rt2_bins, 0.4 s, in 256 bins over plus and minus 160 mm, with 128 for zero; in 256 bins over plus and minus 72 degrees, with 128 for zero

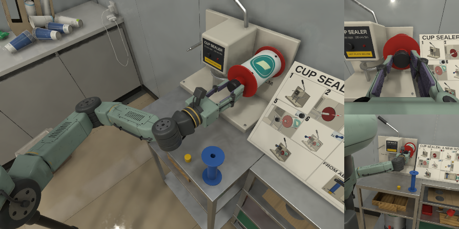R 874 -90 1015, 100 3 1, 3 -100 -2, 42. Base. Camera 510 -387 1446, 30 59 -75, 81 -58 -13

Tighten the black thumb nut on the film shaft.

0 127 128 128 208 131 130 178 128 128 128
